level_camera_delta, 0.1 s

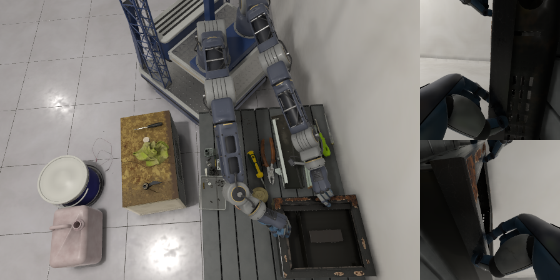R 179 944 64, 23 75 -62, 93 -35 -9, 10, tips 15 26 104, 14 59 105, 6 38 53, -8 37 47. L 353 952 181, 55 65 -52, 22 49 85, 14, tips 12 -23 103, 12 -61 106, 6 -38 53, -9 -37 47. Camera 1507, -5 92 39, 100 5 0

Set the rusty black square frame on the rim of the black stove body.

R496508498501500502490t501500500i500499500m500500500r500500500 L501503499499501499486t500501500i500501500m500500500r500500500
